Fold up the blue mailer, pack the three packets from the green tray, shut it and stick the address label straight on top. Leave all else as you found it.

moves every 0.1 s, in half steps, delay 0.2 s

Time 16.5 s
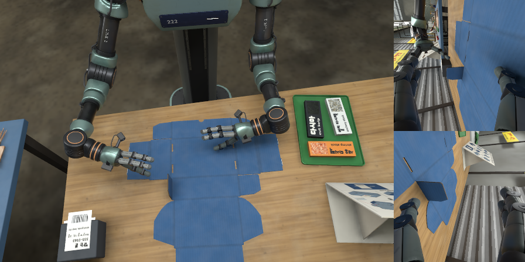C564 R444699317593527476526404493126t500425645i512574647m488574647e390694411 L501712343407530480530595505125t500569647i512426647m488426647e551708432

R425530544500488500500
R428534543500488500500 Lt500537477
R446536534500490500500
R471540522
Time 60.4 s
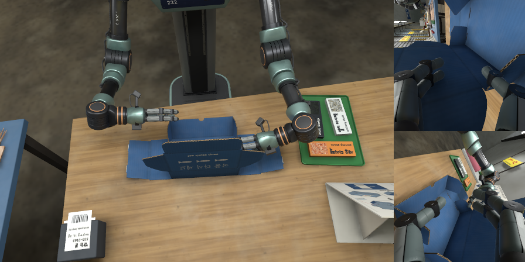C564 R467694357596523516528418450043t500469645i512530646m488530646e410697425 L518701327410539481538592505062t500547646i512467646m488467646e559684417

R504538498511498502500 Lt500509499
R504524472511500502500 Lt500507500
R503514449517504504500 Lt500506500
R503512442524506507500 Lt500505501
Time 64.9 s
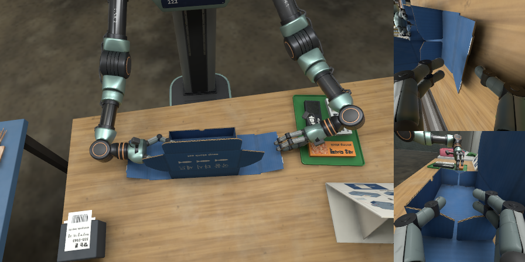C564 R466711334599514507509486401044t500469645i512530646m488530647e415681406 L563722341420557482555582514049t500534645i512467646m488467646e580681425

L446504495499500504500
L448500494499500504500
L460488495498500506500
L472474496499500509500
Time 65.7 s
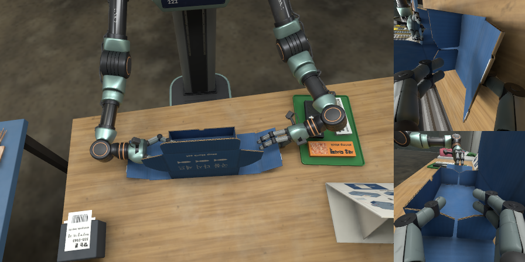C564 R466711334599514506508486401044t500469645i512530646m488530647e415682406 L548714341413546481545589510051t500536646i512467646m488467646e576686427

L458440506496512531500
R498534506m500499500 L446448505498514525500t500498500
R499526504503500499500 L437454504497514515500t500497500
R501518506504502501500 L433462503500514507500
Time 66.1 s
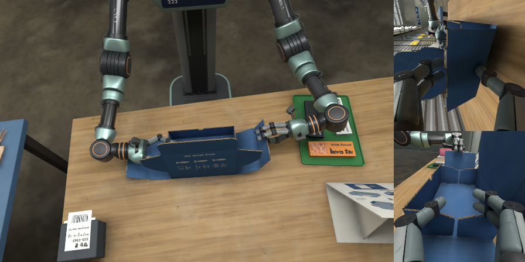C564 R466711334599514506508486401044t500469645i512530646m488530646e415682406 L540701343405527488527596504051t500536646i512467646m488467646e574686426

R502510504506502499500 L435472500501510503500
R502506504506502499500 L445482499
R502504504 L467490502t500498500
R501506506m500501501
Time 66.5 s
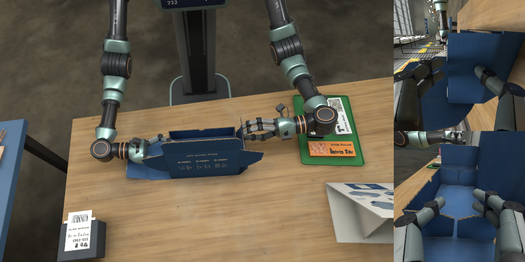C564 R467710334599515506508488401045t500468646i512530646m488529646e415684407 L528695343403524494524597502049t500534646i512467646m488467646e568687424

Rt500501500 L499500502
hold
Rt500502500
Lt500501500
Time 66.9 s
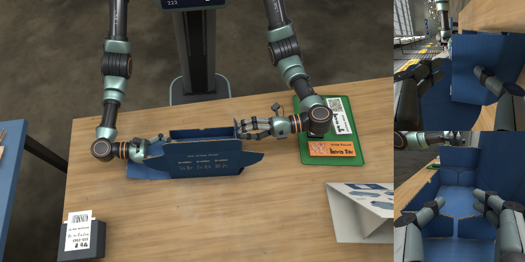C564 R467710334599514506507489401045t500468646i512530646m488531647e415684408 L527694343403524494524597502048t500533646i512467646m488467646e567688424

R498506503503500499500
L499498502
hold
Lt500501500
Rt500501499
Rm500498499 Lt500501500
L501504503t500495500i500508500m500505500
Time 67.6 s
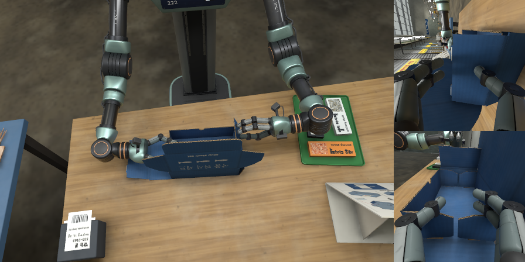C564 R467710334599514506508489401044t500469646i512530646m488531647e415684408 L526694343403524494524597502049t500534646i512467646m488467646e568688424

Rt500501500 L502510504i500510500
L504514505t500495500i500505500m500505500
Rm500499500 L505518503499498497500t500495500i500504500m500505500
L506520502502498494500t500496500m500505500
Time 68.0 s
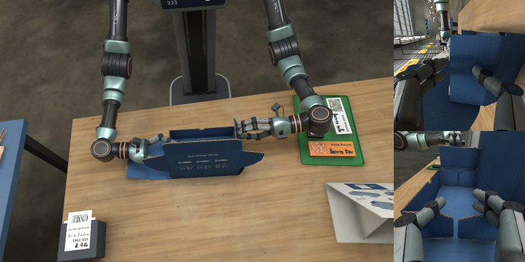C564 R467710334599514506508489401043t500469645i512530646m488530646e415684408 L527696344403524494524597502038t500528645i512475646m488472646e568688425

L506518502501500491500t500498500m500501500
L504516501501500488500t500492498i500507499m500506499
L503512499501500488500t500487496i500511497m500510497
L497508501502500472500
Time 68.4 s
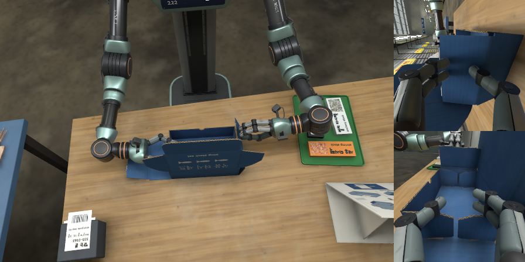C564 R467710334599514506508489401043t500469645i512530646m488530646e415684408 L529700344405530494529596503029t500523645i512477646m488476646e568688425

L490502501504502447500t500506502i500495501m500498501
L486500500505502431500i500490503
R498508503t500500501m500499501 L486502500505500428500i500489503m500493503
L490512501503500445500i500493502
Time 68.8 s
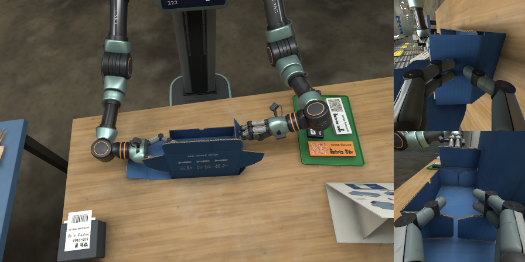C564 R467710334599514506508489401043t500469645i512530646m488530646e415684408 L528702344419558496558581504023t500520645i512480646m488480646e564688423

L490522501502500465500i500495501m500499500
L490534501500500493500
L490538501498500521500i500499500
Rm500498499 L492538502498500542500i500502500
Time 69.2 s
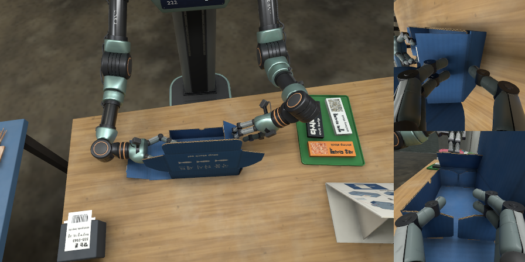C564 R467710334599514506508489401044t500469646i512530646m488531647e415684408 L526706344436577496577564505032t500524645i512472647m488477647e556688420

L494530501497500555500i500504499
Rt500501499 L494522501499500545500i500505499
L497514501501498517500m500505500
Rm500498500 L496508499499498497500t500497499m500504499
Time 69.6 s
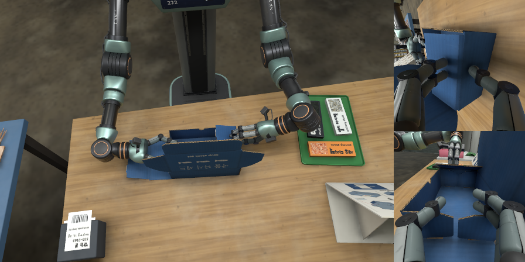C564 R467710334599514506508489401044t500469646i512530646m488530647e415684408 L524711344416553495553585504034t500524645i512473647m488473647e561690424

Lt500494498i500506498m500506498
Lt500495499
L497504501
hold
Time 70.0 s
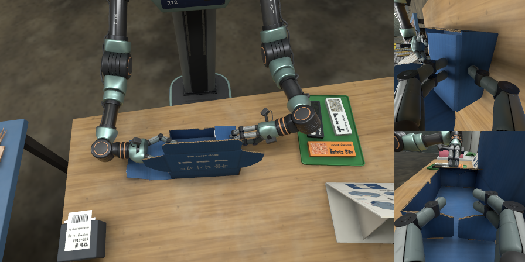C564 R467710334599514506508489401043t500469645i512530646m488530647e415684408 L524712344416554494554584504031t500522645i512473647m488473647e561690425

hold
Rt500499500 L494504501502500494500
L493506500501500484500
L487510501502500468500
L483514501505500453500
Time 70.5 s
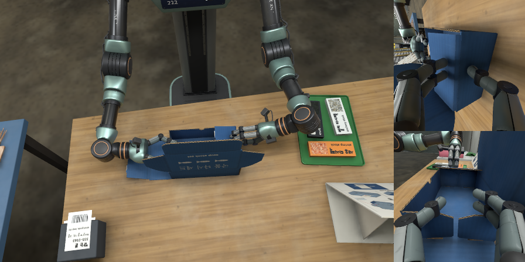C564 R467710334599514506508489401044t500469645i512530646m488530647e415684408 L524712344418557495557582504030t500521645i512474646m488474646e560690424

L481518499505500446500
L479522498504500443500
Rm500497499 L478526500505500446500
Rt500501500 L480528501504500450500
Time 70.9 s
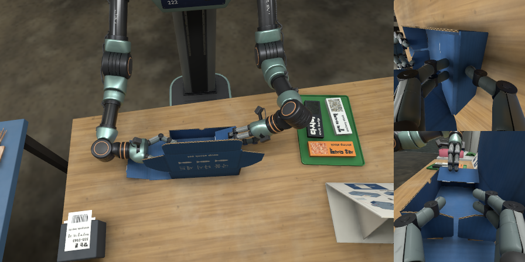C564 R467710334599514506508489401044t500469645i512530646m488530647e415684408 L523714343441580496580560506025t500518644i512476645m488476645e549690421

Rt500501501m500497500 L484530502503502459500i500502500m500502500
L487528501504502469500
L493530503502500482500t500496499
Rm500498500 L499532502t500496499i500501500m500501500
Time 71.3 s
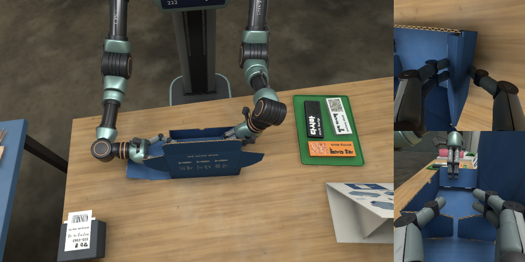C564 R467710334599514506508489401044t500469646i512530646m488530646e415684408 L521719343470595498595530507027t500521644i512477645m488477645e536688420

L501530503499500497500t500497499
L501520503500502493500i500500501
Rt500501499 L498510503501502491500t500498500i500501501
Li500501500
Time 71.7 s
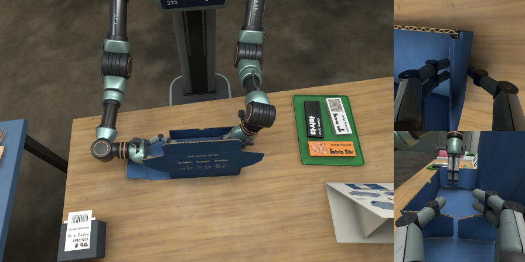C564 R467710334599514506508489401044t500469646i512530646m488530647e415684408 L521724343476597499597524507025t500520644i512477646m488477646e534689421

Lt500499501m500500501
Lt500500501
Li500501500
L500502500500500500500t500492497i500505499m500506499
L500502500499500497500t500486494i500510497m500510497
